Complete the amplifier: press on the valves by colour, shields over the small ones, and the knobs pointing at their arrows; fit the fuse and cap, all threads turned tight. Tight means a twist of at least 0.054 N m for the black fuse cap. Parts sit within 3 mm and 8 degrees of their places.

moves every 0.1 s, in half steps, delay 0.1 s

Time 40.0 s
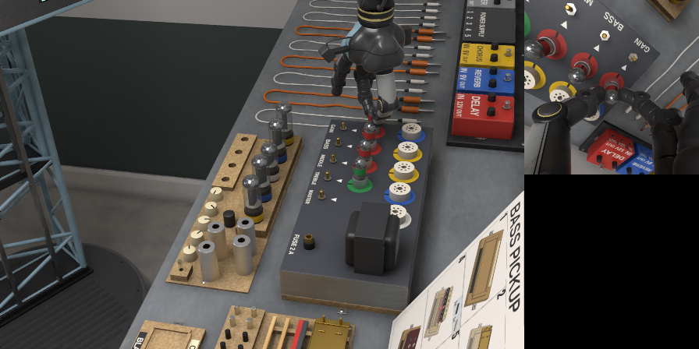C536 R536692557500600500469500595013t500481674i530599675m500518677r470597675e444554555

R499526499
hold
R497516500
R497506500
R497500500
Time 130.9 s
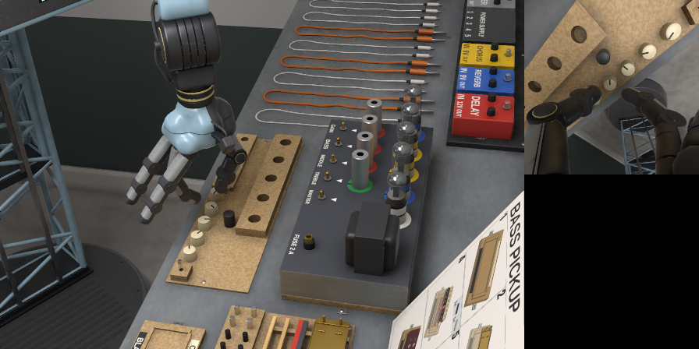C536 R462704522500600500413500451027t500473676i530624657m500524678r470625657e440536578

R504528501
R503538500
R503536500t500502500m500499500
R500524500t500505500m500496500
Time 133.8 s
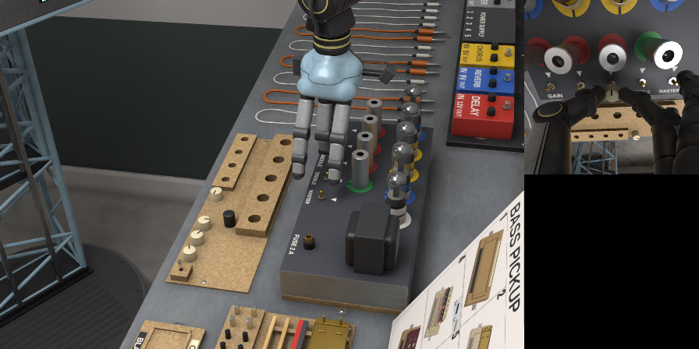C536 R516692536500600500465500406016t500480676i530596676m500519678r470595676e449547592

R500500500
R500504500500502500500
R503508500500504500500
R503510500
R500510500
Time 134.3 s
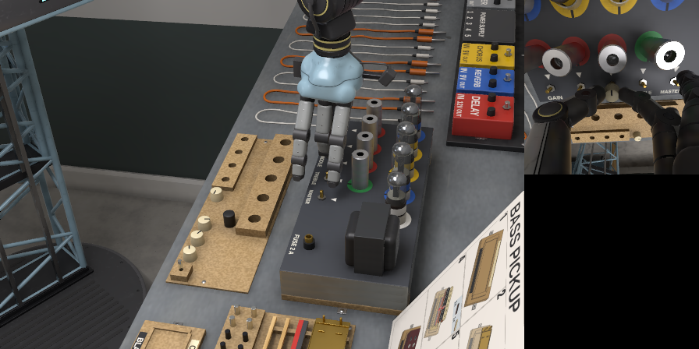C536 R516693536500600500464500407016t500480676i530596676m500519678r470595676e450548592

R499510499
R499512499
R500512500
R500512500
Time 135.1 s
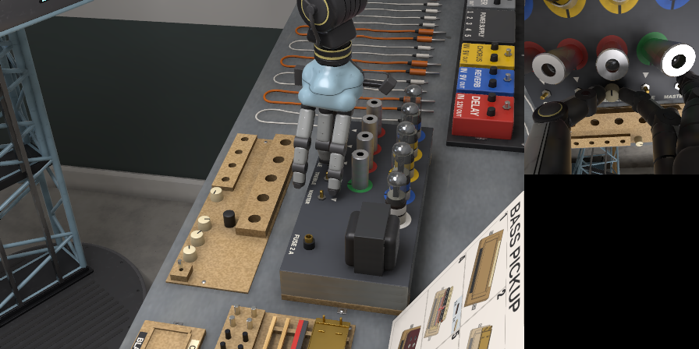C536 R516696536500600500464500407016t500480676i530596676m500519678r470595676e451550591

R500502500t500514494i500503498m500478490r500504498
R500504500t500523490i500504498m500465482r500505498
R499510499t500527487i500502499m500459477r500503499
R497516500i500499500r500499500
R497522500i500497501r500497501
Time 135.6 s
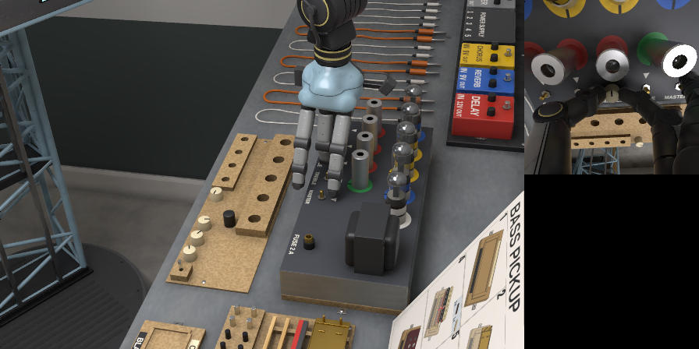C536 R517697536500600500464500407013t500481675i530599675m500518677r470599675e452551591

R497528500i500497501m500460478r500497501
hold
hold
R499516499
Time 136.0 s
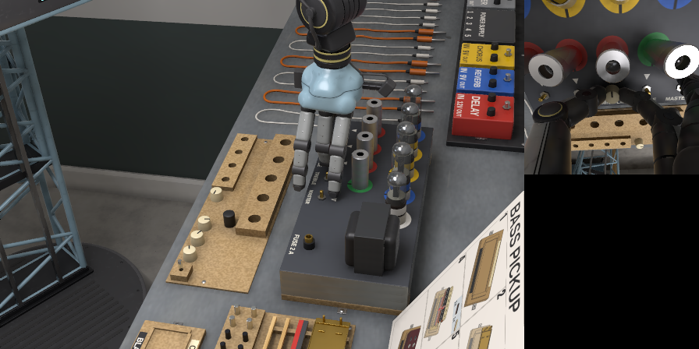C536 R517698536500600500464500407013t500481675i530595676m500518677r470596676e452551591

R497506500
R497500500
R497494500
hold
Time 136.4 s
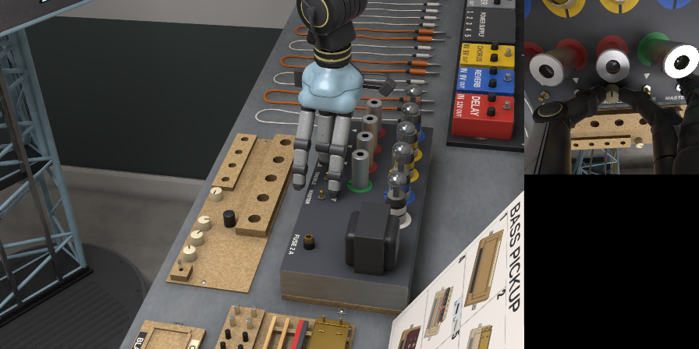C536 R517697536500600500464500407013t500481675i530595676m500518677r470596676e451550591

hold
Rt500520491m500469485
R499498499t500507497m500489496
Rt500499500m500500501
R499496499m500501500
R497484500
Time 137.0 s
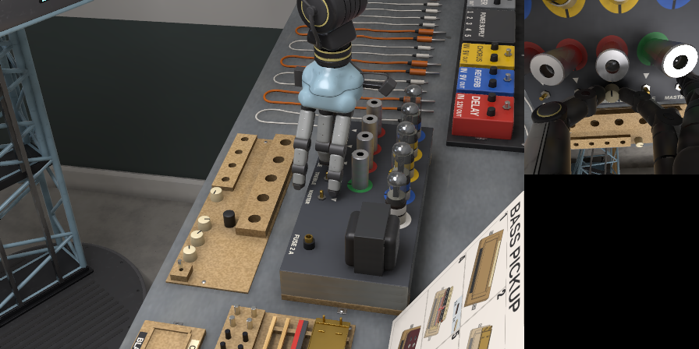C536 R516697535500600500464500407018t500479676i530595676m500520678r470596676e451550591

R494470500500504500500m500499499
R479460499500516500500t500500499m500500499
R458462498500534500500t500496500i500507497m500504500r500507497
R429478496500558500500t500495500i500518490r500518490
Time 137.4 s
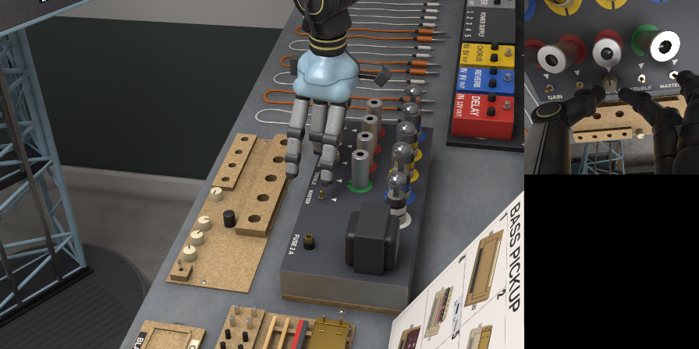C536 R514691535500600500457500410017t500479675i530596676m500520677r470596676e449547592

R406496494500576500500t500495501i500520488r500520488
R395510492500584500500i500517488r500516489
R395516492499584501500i500513490m500501500r500512491
R394520493499584501500i500509493r500509493e495490526
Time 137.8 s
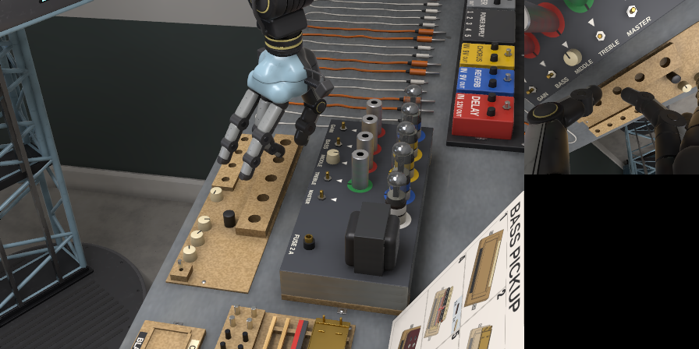C536 R495691534501600500417501445026t500474676i530617663m500524678r470617663e444539596

R395522494499584501500e496494521
R398526494500584500500e497496511
R402530493500580500500i500501499r500501499
R422538495501562501500
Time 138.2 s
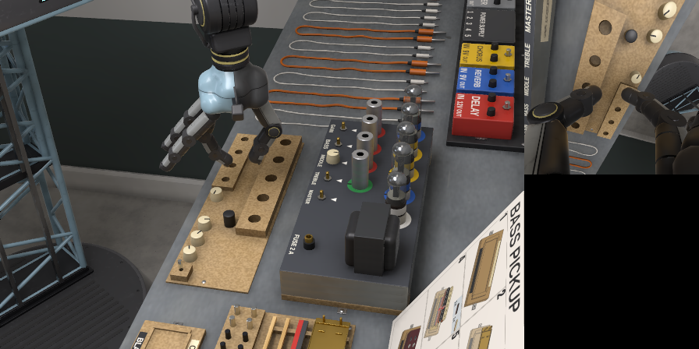C536 R474696533501600500400501502027t500474676i530624657m500524678r470624658e443537599

R446542496500542503500
R472538498500520503500
R489526500499506501500
R499512501
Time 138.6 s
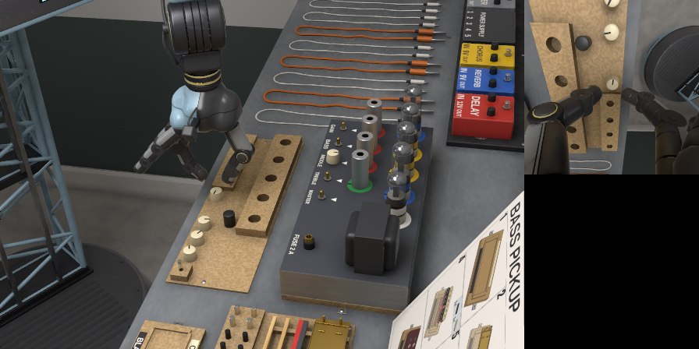C536 R464704533500600500404500529027t500474676i530625657m500524678r470624657e445540596

hold
hold
hold
R499514501
R499528501
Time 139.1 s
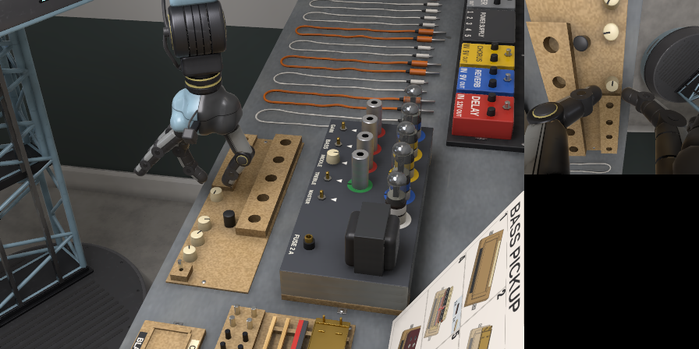C536 R464704533500600500404500528027t500474676i530625657m500524678r470624657e446541596

R499538499
R499536499t500502500m500499500
R499524501t500505500m500496500
R500510500m500492500
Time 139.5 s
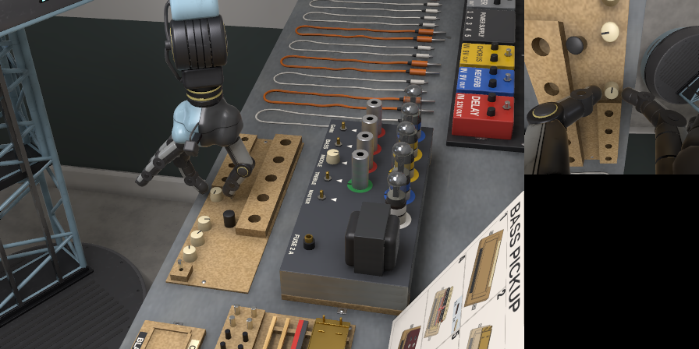C536 R464711533500600500404500528027t500474676i530625657m500524678r470624657e448545593

Rt500505500m500496500
Rt500505500m500496500
Rt500502499i500499501m500497499
R500500500t500504498i500495504m500492497r500495504
R501488499500498500500t500507497i500493506m500488495r500493506
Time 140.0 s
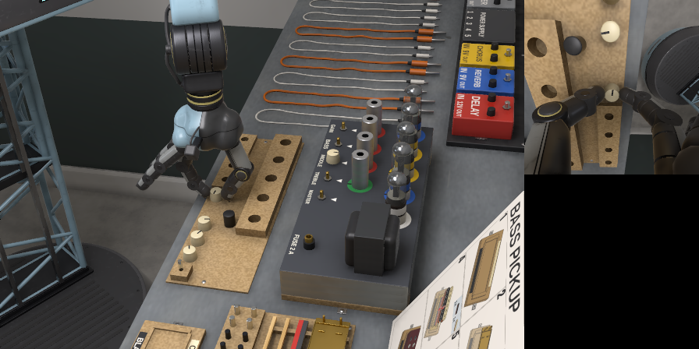C536 R464712533500600500404500528018t500479676i530624657m500520678r470624657e449545593

R510472495500492500500i500492506r500492506
R531456485500470500500i500492506m500489496r500492506
R552448475500444500500i500492506r500492506
R571448465501426501500i500492505r500492505e491490492
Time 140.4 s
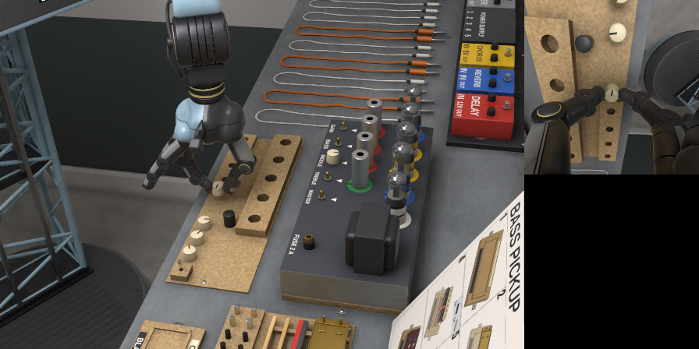C536 R467707532500600499402500519016t500479676i530616664m500518677r470616664e447543594

R581454461501416501500i500492505r500492505e495498482
R587458458500410500500i500492505r500492505e498500470
R588458457500408500500i500492505r500492505
R586458455500408500500i500492505r500492505
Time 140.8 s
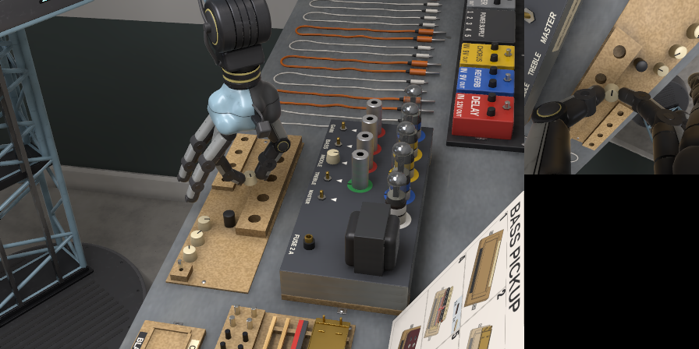C536 R482697524500600500407500462016t500479676i530606670m500518677r470606670e446541590

R587460458501410499500i500491504r500493504
R585466459501412499500
R578474461501418499500
R561494470500436500500
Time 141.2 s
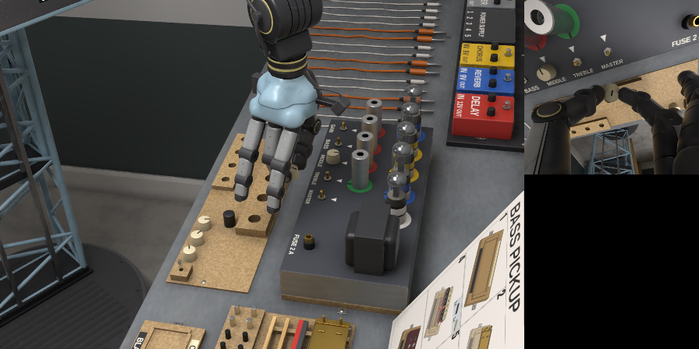C536 R502689514499600500456499410016t500479676i530595676m500518677r470597676e446544578

R542512479501456499500
R521522492501478499500
R506520497
R499512501
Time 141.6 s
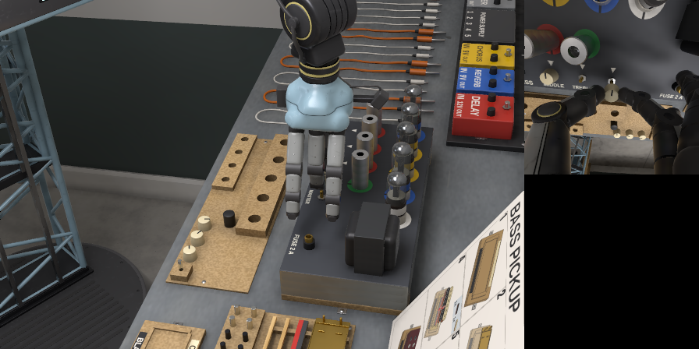C536 R510690510499600500482500402016t500479676i530595676m500518677r470597676e447548574

hold
hold
hold
R500500500
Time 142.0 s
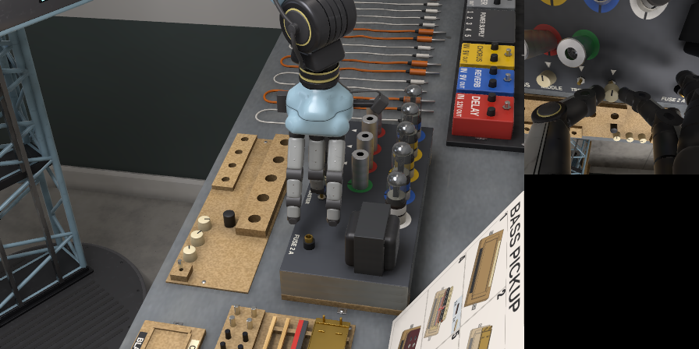C536 R510692510500600500482500402016t500479676i530595676m500518677r470597676e447549573

R500504500
R501508499
R501510499500502500500
R500512500
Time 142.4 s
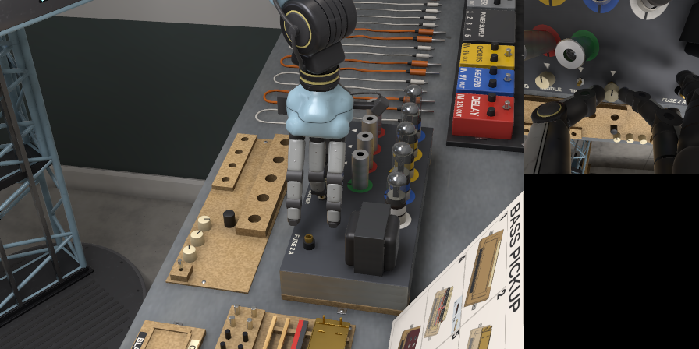C536 R510693510500600500482500402016t500479676i530595676m500518677r470597676e448549573

R500512500
R500510500
R500510500
R500510500
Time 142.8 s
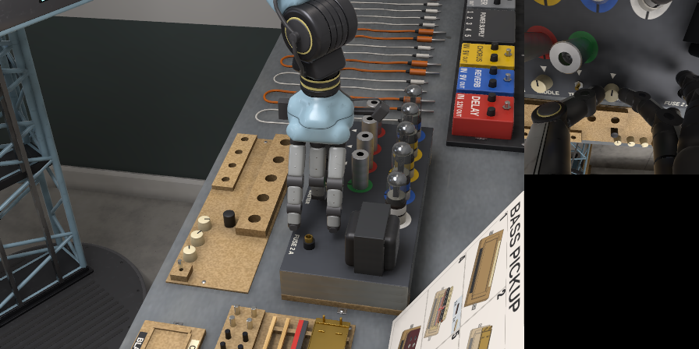C536 R510696510500600500481500402016t500479676i530595676m500518677r470597676e449551572

hold
hold
hold
R499500501t500510496i500502499m500486495r500501499
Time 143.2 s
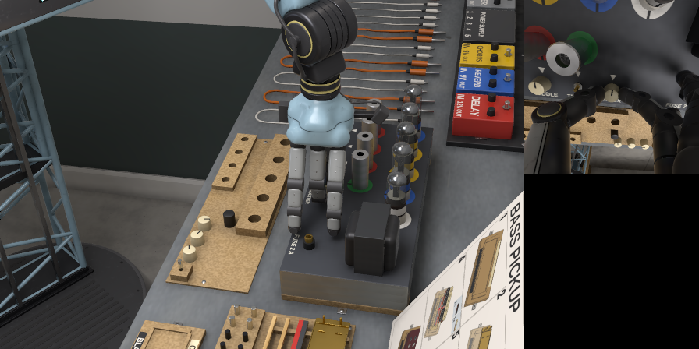C536 R510696510500600500481500402016t500479676i530595676m500518677r470597676e449552572

R500504500t500519492i500505498m500473488r500503498
R500510500t500527487i500504499m500461479r500502499
R499516499i500501500r500499500
R497522500i500497501m500461479r500497501
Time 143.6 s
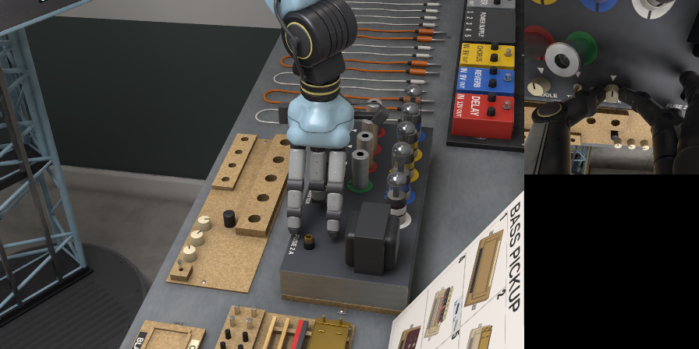C536 R510697510500600500481500402014t500481675i530599674m500518677r470599675e449552572

R497526500r500497501
R499526501i500497501r500498501
R499522501
R499514501e506510505
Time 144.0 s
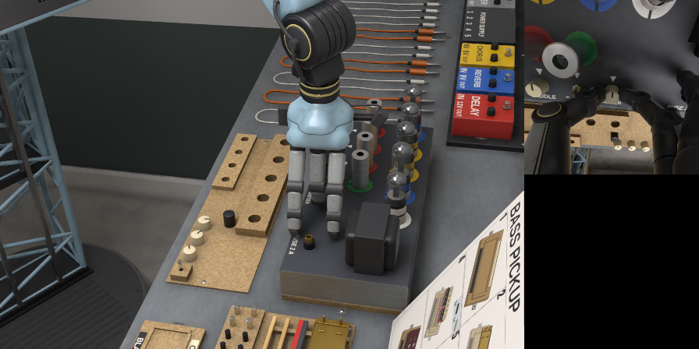C536 R510698510500600500481500402013t500481674i530595676m500517676r470595676e449553572

R499506501
R499498501
R499494499
R499494499
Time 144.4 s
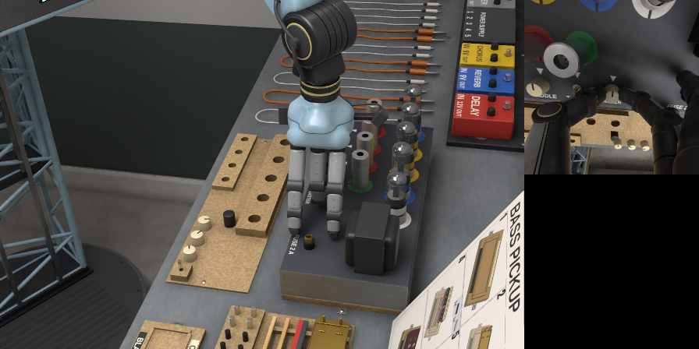C536 R510697510500600500481500402014t500481675i530595676m500518677r470595676e449553573

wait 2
Rt500513495m500479491
R499498501t500501500m500499500
Rt500499500m500501500
R500496500
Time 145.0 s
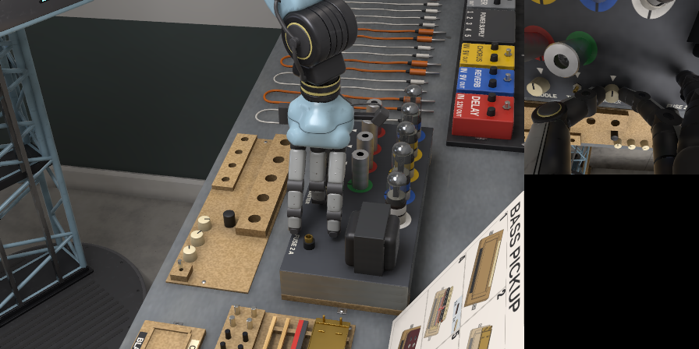C536 R510697510500600500481500402017t500479675i530595676m500519678r470595676e449552573

R499484499t500500499
R494468497500502500500t500501499
R476458494500512500500t500498499m500502499
R452462487500524500500t500497500i500507497m500503500r500507497
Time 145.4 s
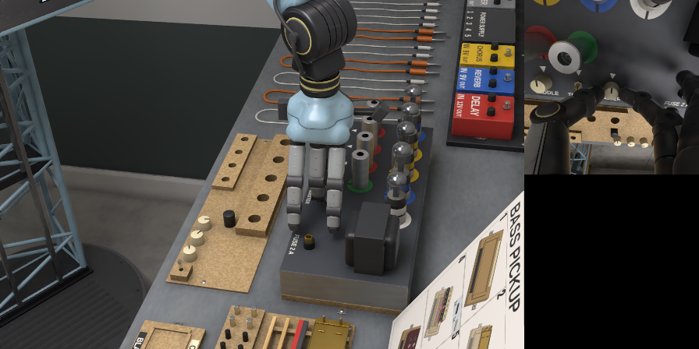C536 R509693510500600500480500402017t500479675i530595676m500519677r470595676e447549574

R420480477500538500500t500496501i500516492m500504501r500517491
R400496469500546500500t500497501i500517491m500503501r500522486
R393512468500550500500t500497501i500516489r500519487
R393518468500552500500i500514490r500513490
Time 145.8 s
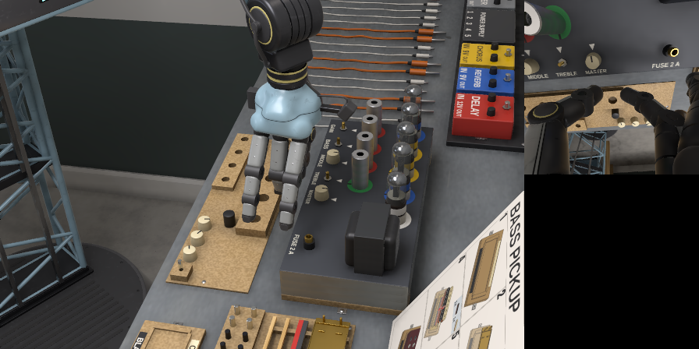C536 R495689506500600500458500409024t500475675i530609669m500523678r470610668e443542574

R393520470500552500500i500511491m500501500r500508494
R392520469499552501500i500507494r500504496
R393524468500552503500r500502498
R399528470501550501500i500503497r500501499e492504473
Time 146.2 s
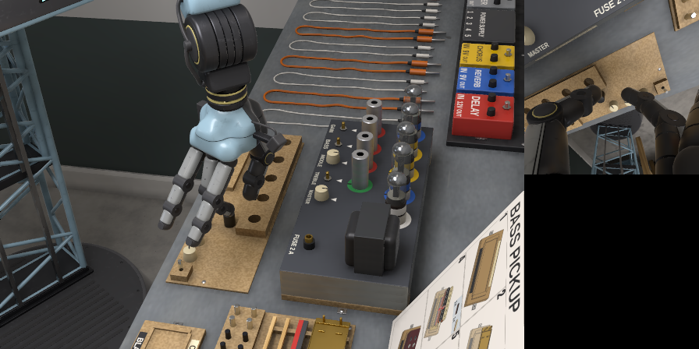C536 R471694499500600499424500435027t500474676i530620661m500524678r470623658e438538568

R417536474500540500500
R437542482500528500500
R467540491499514501500i500503497
R489530497
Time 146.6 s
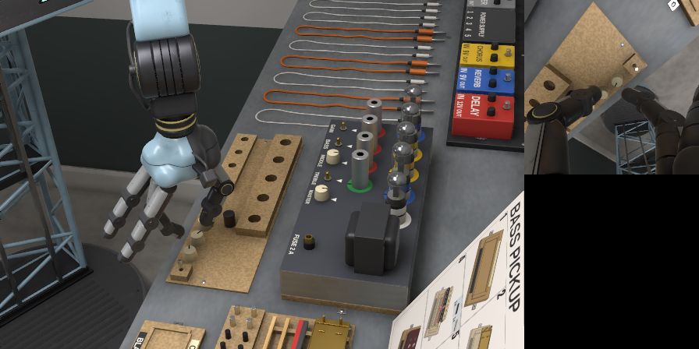C536 R456700495501600500411501455027t500474676i530619662m500524678r470624657e438540563

Ri500503497
Ri500506494
R500500500
hold
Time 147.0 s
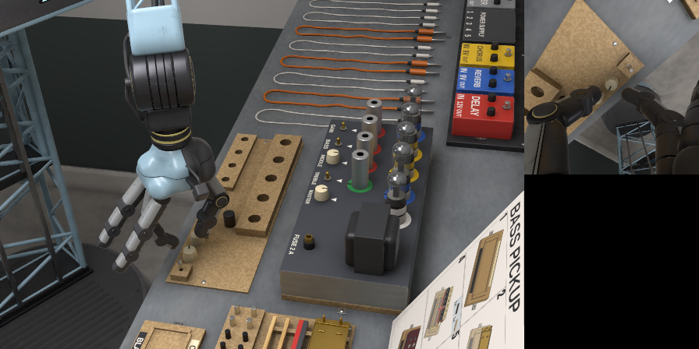C536 R455704494500600499410500457027t500474676i530618662m500524678r470624657e439542561

R500504500
R501514499
R501528499
R503536500
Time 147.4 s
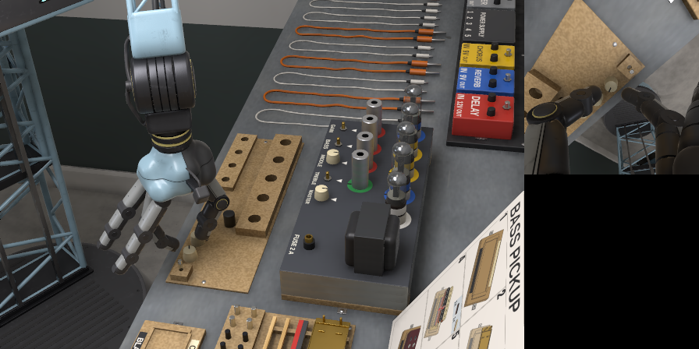C536 R455706494500600499410500457027t500474676i530619662m500524678r470624657e439543561

R500534500t500501500m500499500
R499524499t500505500m500495500
Rm500496500
R500502500m500496500
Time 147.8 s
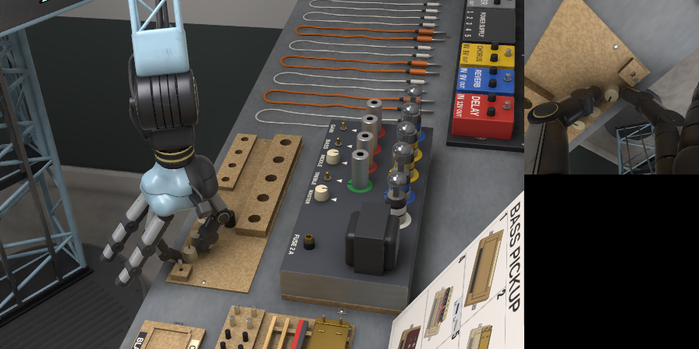C536 R455712494500600500410500457023t500476676i530619662m500522678r470624657e441548558

Rt500504500m500496500
Rt500499500m500499500
R500500500t500502499i500505496m500496498r500499501
R500486500t500505498i500502499m500492497r500493506
R503466503500496500500t500508497i500496503m500489496
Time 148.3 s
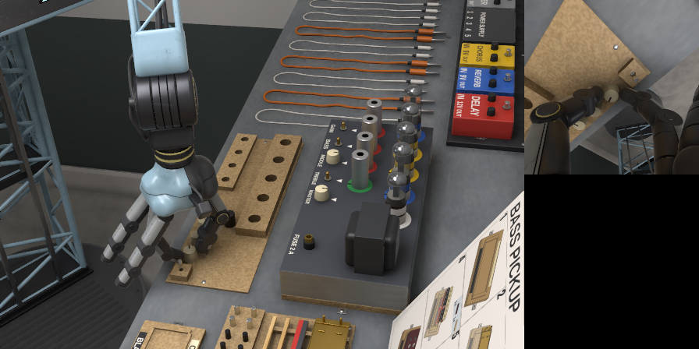C536 R455712494500600500410500457018t500478675i530621661m500519677r470623659e440547558

R510436510500482500500i500492506r500492506
R519418518501462501500t500507498i500492506r500492506
R536422529501432501500t500506498i500492506m500491497r500492506
R548440540501406501500i500492505m500490496r500492505
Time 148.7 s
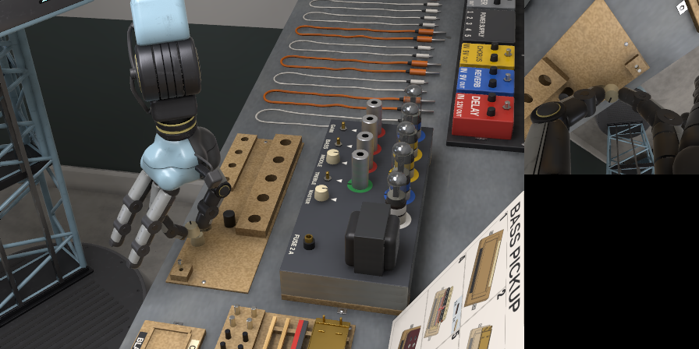C536 R459697498500600500424500435016t500479675i530612667m500519677r470613666e435537564

R556460545501394501500i500492505r500492505
R558470547500392500500r500492505e482474510
R556478548500392500500i500494503m500490497r500492505
R555478547501392501500r500492504
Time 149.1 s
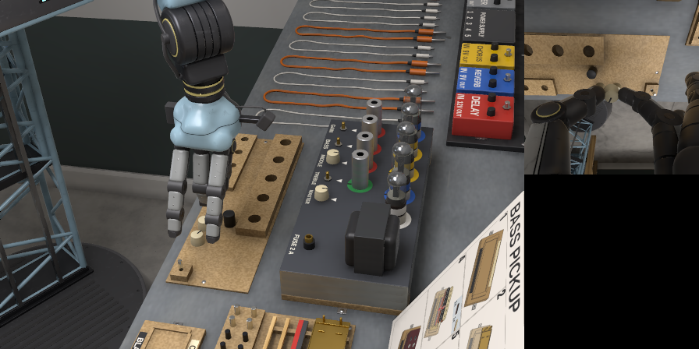C536 R469691506500600499482499402016t500479675i530605672m500519677r470604672e432532566

R555480547501392501500i500495502r500495502
R556478545503392500500t500507498i500495502r500497501
R556478548503392500500i500495502r500496501
R555478547503392500500
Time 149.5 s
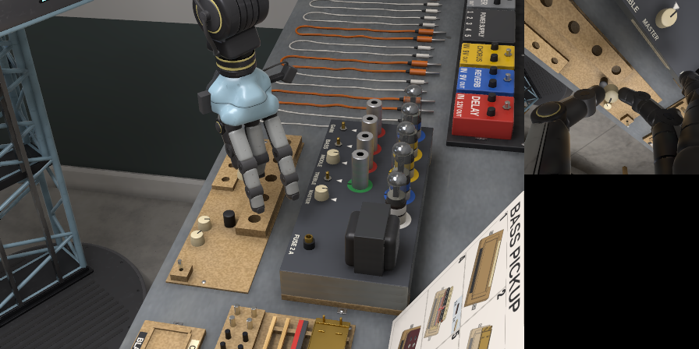C536 R481686515500600500556500417016t500479675i530598675m500519678r470597675e428528566

R555480547501392499500
R555480547501394499500
R555478547500394500500
R555478547500392500500
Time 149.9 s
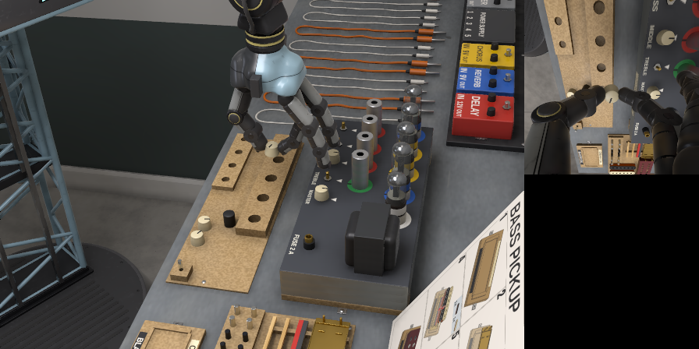C536 R493682526500600500599500489016t500480675i530595676m500519678r470594676e425527562

R555478547501392499500e498504487
R555478547503392500500e501508484
R556478548500392500500e501512482
R555482547500392500500e502514477
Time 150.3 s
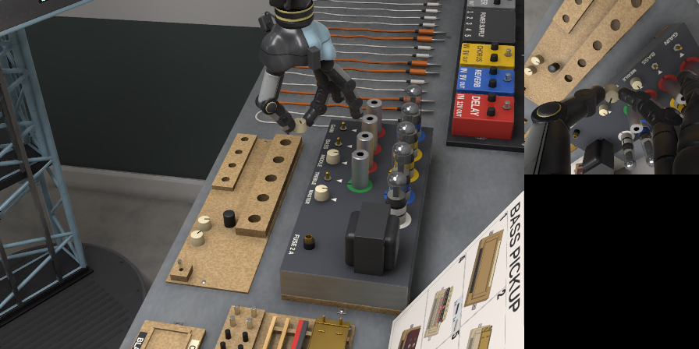C536 R505677536500600500578500563016t500480675i530595676m500519678r470594676e425528559

R554486545501392499500
R554492545501394499500
R548520540500406500500
R541548536500422500500
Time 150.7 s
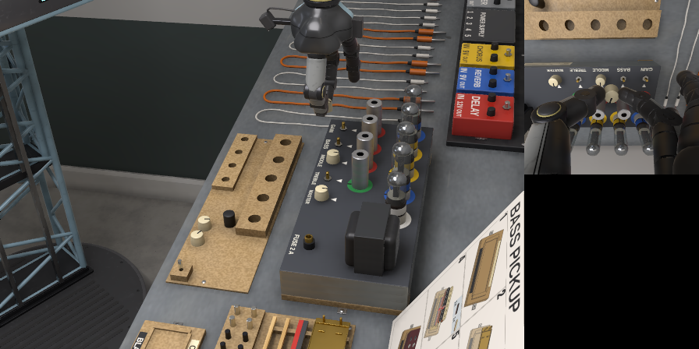C536 R515676545500600500515500599016t500480675i530595676m500519678r470594676e428534554

R526570522501450499500
R512572511501474499500
R503554503
R501534501
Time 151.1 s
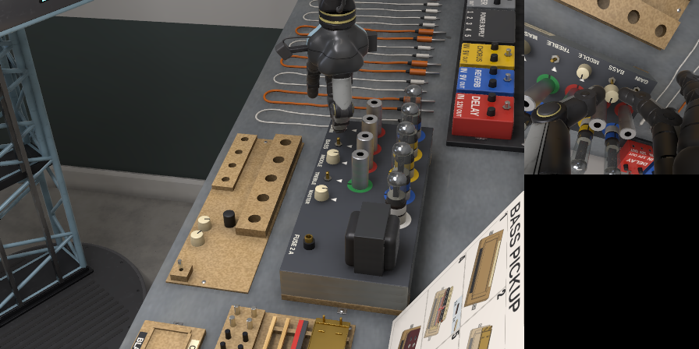C536 R519689548499600500490500600016t500480675i530595676m500519678r470594676e433542551

R500514500t500505498i500499501
R497504500t500502500m500494498r500501500
Rt500501500i500505498m500496499r500506498
Ri500508496r500508496
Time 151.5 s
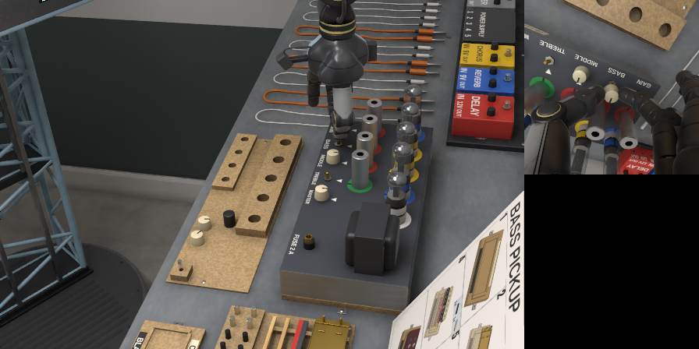C536 R519692548500600500491500600017t500479675i530595676m500519678r470595676e435545550

R500500500i500509495r500508496
R497504500500506500500i500507496r500507497
R497508500500514500500
R499510501
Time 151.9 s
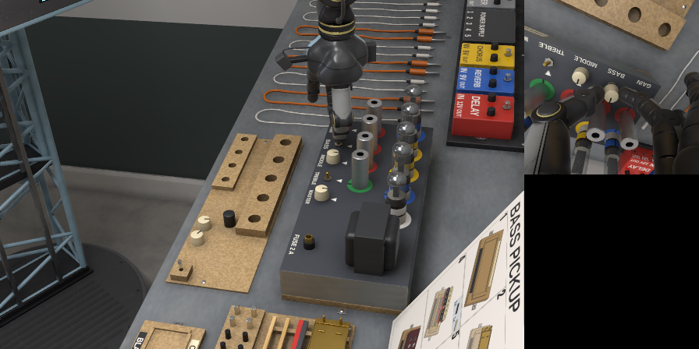C536 R519692548500600500493500600017t500479676i530605671m500519678r470605671e435545550

R499510501t500503499m500495498r500501499
R500508500r500501499
R499508499
R500508500i500501499
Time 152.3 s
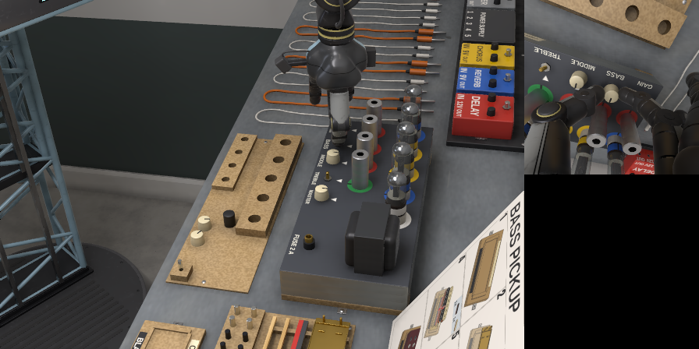C536 R519694548500600500497500600017t500479676i530606671m500519678r470607670e436545551

R499510501
R500510500
R500508500
R500504500
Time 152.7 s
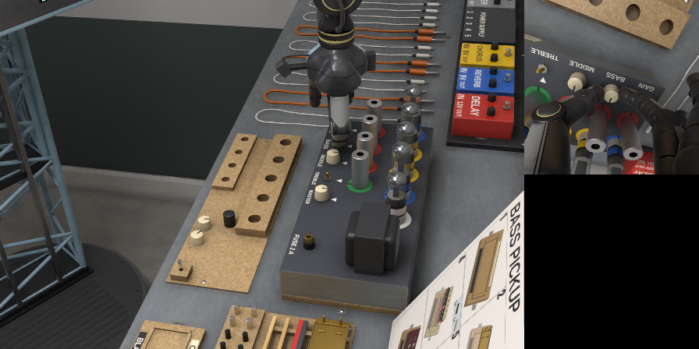C536 R519696548500600500497500600017t500479676i530606670m500519678r470607670e437547551

hold
hold
R500502500t500506498i500501500m500491497
R500504500t500510496i500499501m500485494r500498501
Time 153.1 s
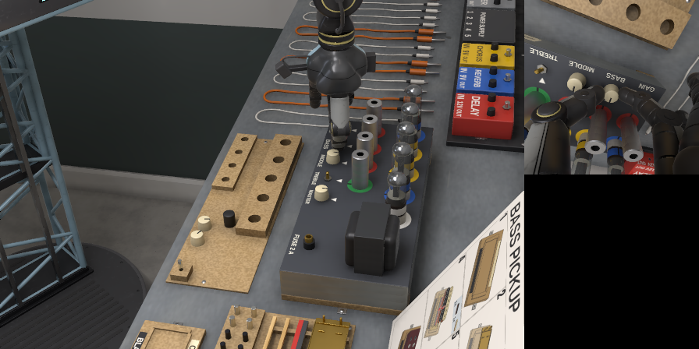C536 R519696548500600500497500600017t500479676i530607670m500519678r470607670e437547551

R500510500t500512495i500494503m500482492r500495503
R500518500t500513495i500493504m500480492r500494503
R500524500t500516494i500492504m500476490r500493504
R500526500t500518493i500494503m500473488r500494503
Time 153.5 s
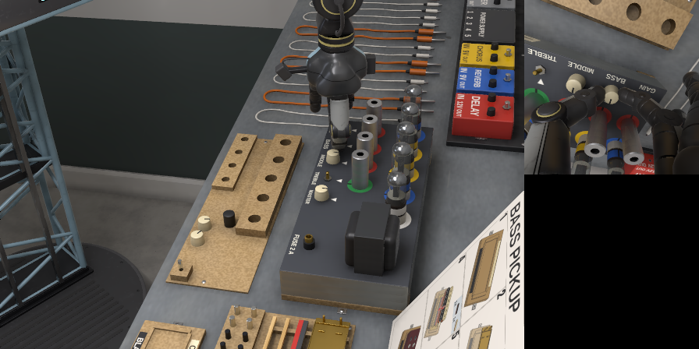C536 R519698548500600500497500600015t500480675i530601673m500518677r470602673e437548550

R500526500t500521491i500495502m500469485r500494503
R500524500t500523490m500465483
R500516500t500525488i500498501m500462480
R500506500
